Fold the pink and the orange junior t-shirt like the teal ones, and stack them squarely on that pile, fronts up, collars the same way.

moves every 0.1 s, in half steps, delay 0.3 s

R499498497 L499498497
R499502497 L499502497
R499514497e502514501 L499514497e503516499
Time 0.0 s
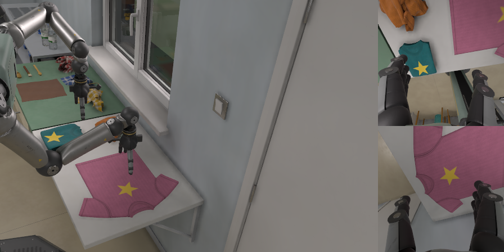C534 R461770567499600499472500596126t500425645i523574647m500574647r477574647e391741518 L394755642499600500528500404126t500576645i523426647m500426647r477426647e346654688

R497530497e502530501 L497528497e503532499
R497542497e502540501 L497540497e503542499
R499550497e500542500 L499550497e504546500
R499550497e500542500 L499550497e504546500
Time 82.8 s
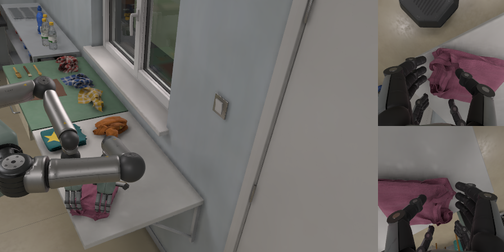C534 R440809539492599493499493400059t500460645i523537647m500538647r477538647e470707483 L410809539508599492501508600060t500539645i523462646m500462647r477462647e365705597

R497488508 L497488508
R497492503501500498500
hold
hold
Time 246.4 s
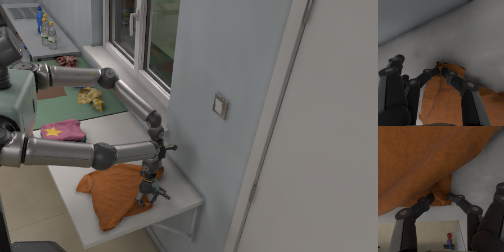C534 R486822555499600499585501552025t500477645i523603629m500520647r477602629e442717507 L498814614515598509509507401000t500509645i523421645m500491646r477423645e427702629

Rt500505500m500495500
Rt500505500m500495500
Rt500505500m500495500
R497504497t500504500m500495500
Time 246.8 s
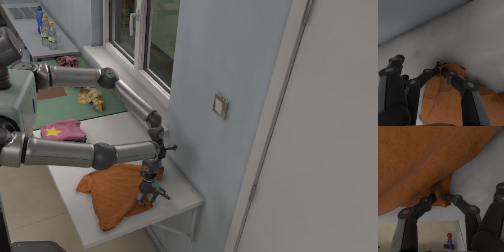C534 R486822555499600499585501552015t500482645i523603629m500515647r477602629e442717507 L498814614515598509509507401000t500509645i523421645m500491646r477423645e427702629

Rt500504500m500495500
Rt500504500m500495500
Rt500504500m500495500
Rt500502500m500495500
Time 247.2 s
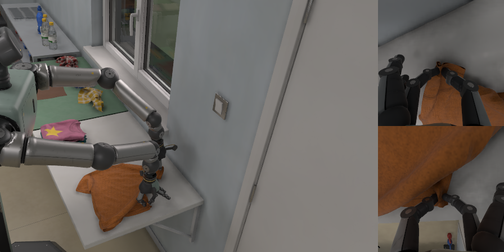C534 R486822555499600499585501552004t500487645i523603629m500509646r477602629e442717507 L498814614515598509509507401000t500509645i523421645m500491646r477423645e427702629

Rt500501500m500498499
R495504496t500511495i500497503m500483491r500497502
R495502496t500521490i500494505m500471482r500494505
Rt500526485m500462473r500494505
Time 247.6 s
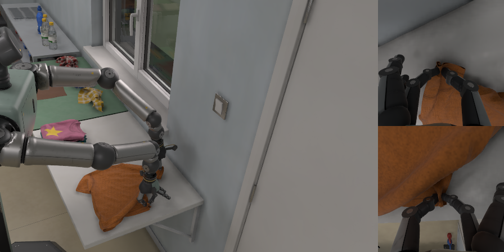C534 R487822555499600499585501552001t500488645i523603629m500507647r477602629e442717507 L498814614515598509509507401000t500509645i523421645m500491646r477423645e427702629

Ri500494505m500463474r500494505
R495502496i500494505r500494505
Ri500493505r500493505
Ri500493505r500493504
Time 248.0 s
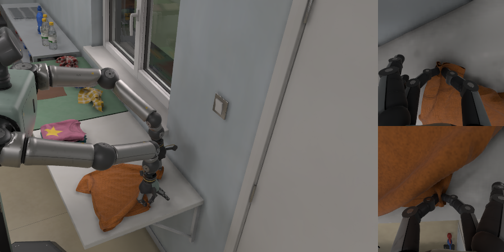C534 R486822555499600499585501552000t500489645i523597634m500507647r477597634e442717507 L498814614515598509509507401000t500509645i523421645m500491646r477423645e427703629

R497504497r500494504
Ri500495503r500493504
Rr500493504
Ri500496502r500495503
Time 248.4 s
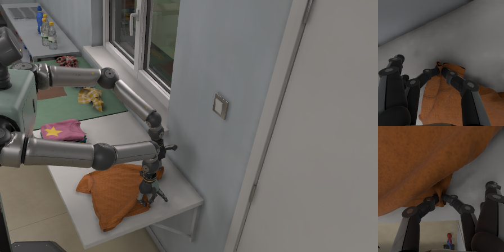C534 R486822555499600499585501552000t500489645i523590639m500507646r477589639e442717506 L498814614515598509509507401000t500509645i523421645m500491646r477423645e427702629

R495502496i500496502r500496502
Ri500496502r500497501
Ri500496502r500498501
Ri500496502r500498501
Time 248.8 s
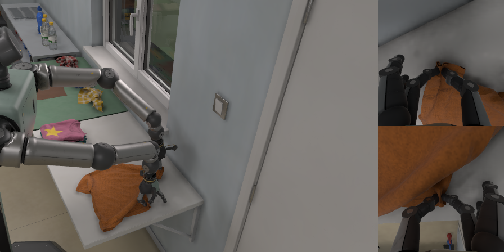C534 R486822555499600499585501552000t500489645i523585642m500507646r477583643e442717507 L498814614515598509509507401000t500509645i523421645m500491646r477423645e427702629

Rr500497501
Ri500497501r500498501
R497504497
Ri500498501
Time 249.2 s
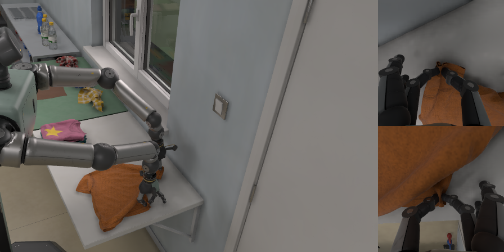C534 R486822555499600499585501552000t500489645i523581644m500507646r477580644e442717506 L498814614515598509509507401000t500509645i523421645m500491646r477423645e427702629

Rr500499500
hold
Ri500499500
R497502497 L496498499500498500500
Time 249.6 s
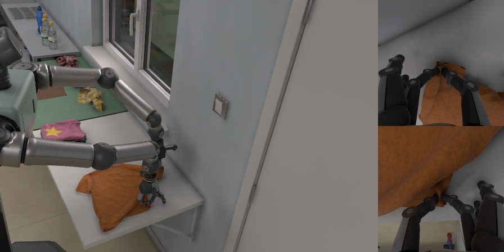C534 R486822555499600499585501552000t500489645i523579645m500507646r477578645e442717507 L498814614515598509509507401000t500509645i523421645m500491646r477423645e427702629

R500498496501502498500 L496496499501498498500
R505494493503502497500 L497494501501496498500
R510488489503502497500 L497492503501494496500
R515482488503502497500 L494490504501492496500
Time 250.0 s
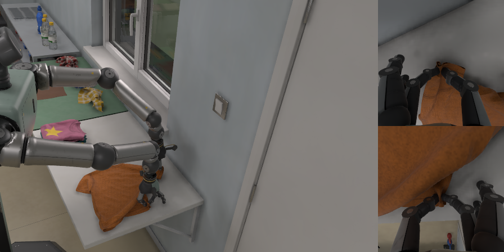C534 R487822555499600499585501552000t500489645i523577645m500507646r477577645e442717507 L497814614515598509510507401000t500509645i523421645m500491646r477423645e427702629

R519478488504502495500 L492488505502490494500
R522476487505502493500 L492488510502488494500
R524478487505502493500 L492490510502488494500
R526482486505504493500 L493490508500488494500
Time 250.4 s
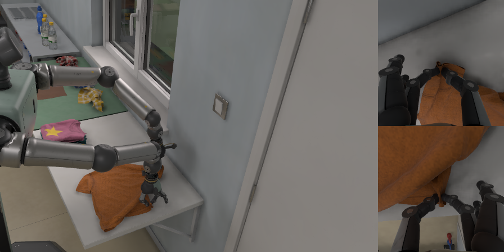C534 R490819554502600502586498551000t500489645i523577645m500507646r477577645e443716503 L497813615517598510515508401000t500509645i523421645m500491646r477423645e426702631

R526484486505504493500 L492490510501488492500
R526486486505502491500 L492490510501488492500
R528490487505502491500 L491490512501488492500
R531492486505504491500 L491488512501488492500
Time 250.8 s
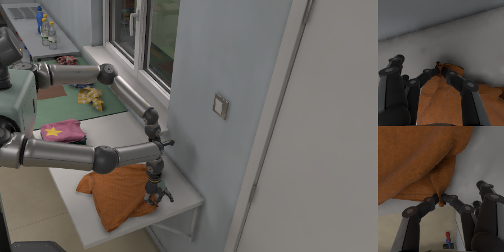C534 R496816551507600505587492548000t500489645i523577645m500507646r477577645e445714498 L496811617521597513524508403000t500509645i523421645m500491646r477423645e425700635

R530494488505504491500 L491490512501488492500
R526494488505502493500 L491492512501490492500
R522496487504502495500 L492492510500492494500
R518496492504502495500 L493492508501494496500
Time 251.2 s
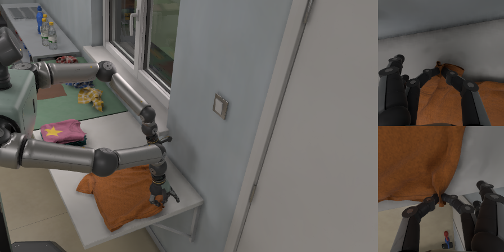C534 R503814549513599508587485546000t500489645i523577645m500507647r477577645e446713494 L495809620525595516533506406000t500509645i523421645m500491646r477423645e422699640

R511498493502502494500 L496494505501494496500
R507498494 L497496503
hold
hold
